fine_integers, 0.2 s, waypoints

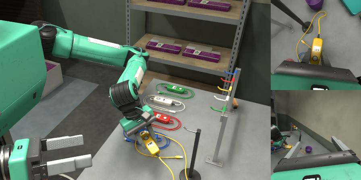R 533 -243 409, 78 62 -7, 58 -69 43, 110. L 570 101 116, 43 1 -90, -65 -69 -32, 34. Camera 758 -552 805, -28 77 -57, 94 35 1
53325,-24320,40945,-18642,-11610,-20332,11000,56952,10118,11630,-26649,11463,-5989,3385

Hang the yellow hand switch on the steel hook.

53311,-24329,40946,-18640,-11624,-20339,11000,56989,10128,12748,-25325,13388,-5854,0
